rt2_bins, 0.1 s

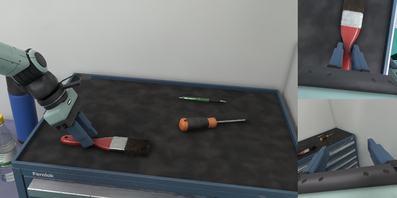R 277 25 185, 54 84 -7, 84 -54 -1, 94. L 55 508 23, 53 7 -85, 0 -100 -9, 24. Camera 281 -153 552, -10 85 -52, 99 13 2

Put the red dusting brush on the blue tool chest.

0 128 128 128 128 128 128 0 128 130 134 128 128 128 217
